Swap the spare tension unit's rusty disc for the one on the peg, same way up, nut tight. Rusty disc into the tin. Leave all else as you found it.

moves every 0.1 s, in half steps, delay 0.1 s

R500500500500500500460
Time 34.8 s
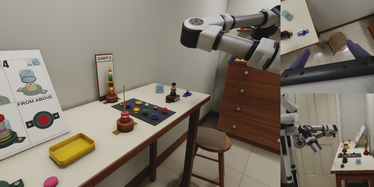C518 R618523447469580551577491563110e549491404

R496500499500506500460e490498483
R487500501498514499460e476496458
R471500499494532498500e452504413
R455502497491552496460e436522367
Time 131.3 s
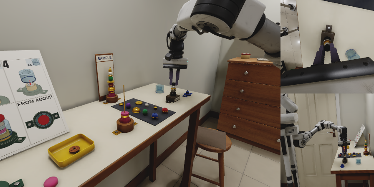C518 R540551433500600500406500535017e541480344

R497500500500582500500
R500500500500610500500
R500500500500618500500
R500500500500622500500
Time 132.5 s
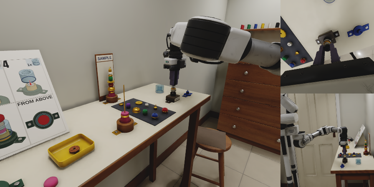C518 R540550433500600500590500543017e535498344

R500500497500620500500
R500500497500620500500
R498500496500620500500e496528499
R498502496499622502500
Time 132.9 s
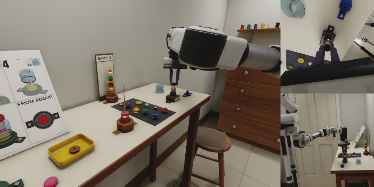C518 R540550433500600501593500462017e534503344

R498502496499622502500
R498502496499620502500
R498500496499620502500e502486497
R497500498499620502500
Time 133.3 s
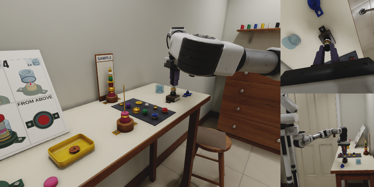C518 R540550433500600501534500406017e534506345

R497502498499620502500
R497502498499620502500
R497500498499622502500e501494496
R497500498499622502500e502482497
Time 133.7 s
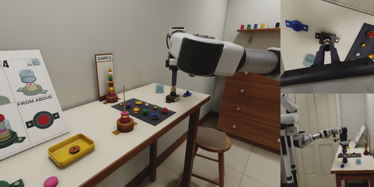C518 R540551433500600500453500412017e534506345

R497502498499620502500
R497502498500614500500
R498502499500602500510
R498500499500566500508
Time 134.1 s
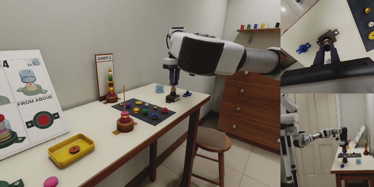C518 R540551433500600500404500471017e534507345

hold
hold
R500502500500494500500
R500502500500468500500
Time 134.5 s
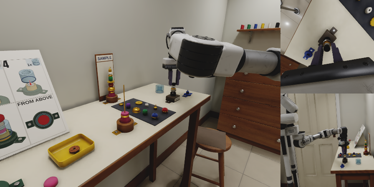C518 R540551433500600500402500482025e534507345

R500500500500438500500
R500498500500408500500
R500498500500390500500
R500500500500382500500
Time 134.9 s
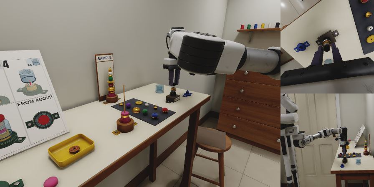C518 R540551433500600500427500432025e534504344

R500500500500380500500
R500500500500378500500
R500500500500378500500
R500500500500380500500
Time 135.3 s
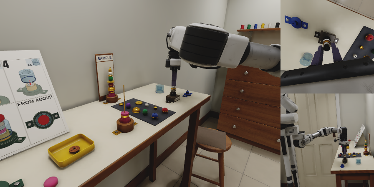C518 R540551433500600500502500400025e535499344

R500500500500380500500
R499498502500380500500
R500500500500378500500
R500500500501378498500
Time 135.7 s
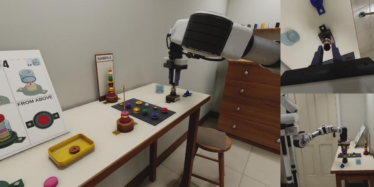C518 R540551433500600500575500434025e536493344

R500500500501380498500
R500500500500380500500
R500500500500380500500
R502498501500380500500e504484501
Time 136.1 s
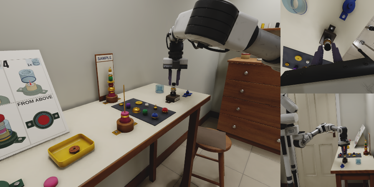C518 R540551433500600500599500512025e538487343

R500500500500378500500e500500500
R500500500500378500500
R500500500500380500500e498504499
R500498500500380500500e498502499
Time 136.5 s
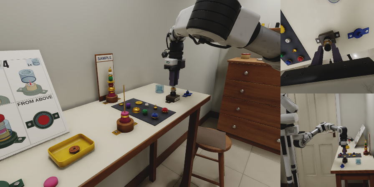C518 R540551433500600500558500582025e539486343

R500502500500380500500e496512499
R498502499500378500500e498506499
R500500500500382500475
R500498500500394500500e506484499
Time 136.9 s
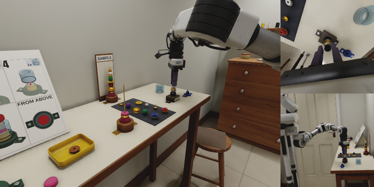C518 R540551433500600500478500598025e538487343

R500500500500414500500e498506499
R500500500500448500500
Re496514499
hold
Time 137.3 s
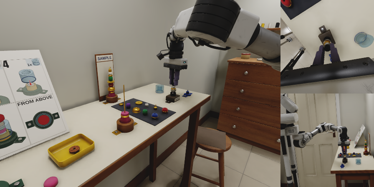C518 R540551433500600500441500581018e538488343

hold
hold
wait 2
R500502500500544500500
R500502500500588500500
